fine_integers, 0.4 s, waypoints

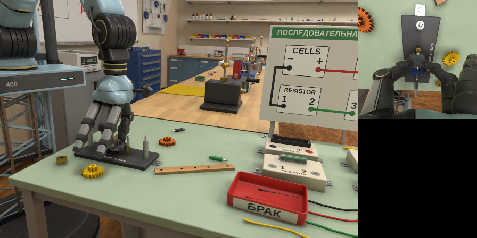R 662 32 878, -1 0 -100, 36 -93 0, 25, tips 0 -24 176, 30 120 161, 0 25 179, -30 123 158. Camera 1235 -384 1148, -62 73 -29, 76 65 3
66179,3183,87781,30866,5799,-162,2483,0,-2354,17633,3034,12004,16119,0,2460,17882,-3034,12297,15836

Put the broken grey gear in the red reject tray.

66192,3190,88807,30873,5801,-166,996,0,-1711,17364,3034,10976,16878,0,1298,17509,-3034,11078,16796
